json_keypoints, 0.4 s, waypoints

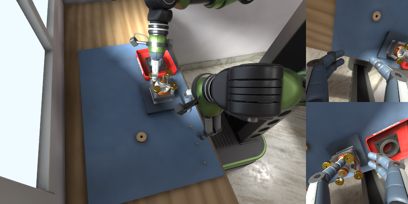R 489 -44 125, 0 0 -100, -30 -95 0, 53, tips 0 -36 146, 12 34 147, -12 34 147. L 443 200 184, 0 0 -100, 17 -98 0, 59, tips 0 38 145, 12 -38 147, -12 -38 147. Base. Camera 630 395 637, -17 -51 -84, -97 24 4
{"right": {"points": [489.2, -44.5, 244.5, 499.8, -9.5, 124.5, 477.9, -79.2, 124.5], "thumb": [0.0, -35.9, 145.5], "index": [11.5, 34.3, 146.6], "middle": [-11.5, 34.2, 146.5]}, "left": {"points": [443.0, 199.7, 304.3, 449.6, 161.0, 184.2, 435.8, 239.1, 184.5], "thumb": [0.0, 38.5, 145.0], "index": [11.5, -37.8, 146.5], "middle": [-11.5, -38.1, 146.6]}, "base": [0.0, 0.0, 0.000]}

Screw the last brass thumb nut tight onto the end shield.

{"right": {"points": [502.2, -27.5, 241.9, 502.0, -14.5, 121.9, 502.5, -39.4, 121.8], "thumb": [0.0, -4.4, 135.6], "index": [11.5, 8.5, 140.6], "middle": [-11.5, 8.5, 140.6]}, "left": {"points": [442.8, 199.6, 304.5, 449.5, 160.8, 184.3, 435.6, 239.2, 184.6], "thumb": [0.0, 38.0, 145.0], "index": [11.5, -37.9, 146.5], "middle": [-11.5, -38.8, 146.5]}}
